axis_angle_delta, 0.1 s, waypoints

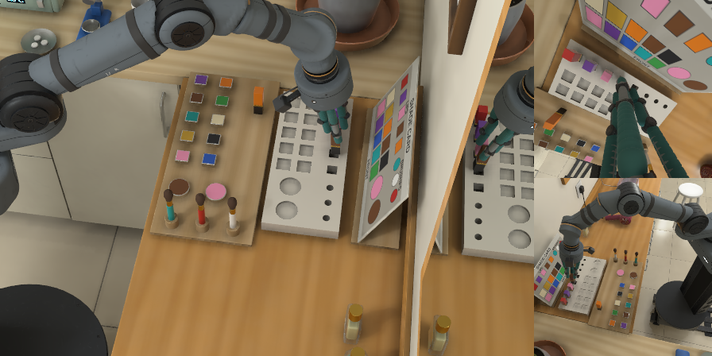R 759 -65 109, 23 1 -97, 70 -69 15, 22. Base. Camera 237 -1028 1477, 21 54 -82, 94 -35 1

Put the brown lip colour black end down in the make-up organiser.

position: -0.2 -0.1 -0.4; rotation: -0.20 0.07 0.98 1.8; gripper: 1.8
base: 0.0 0.0 0.0
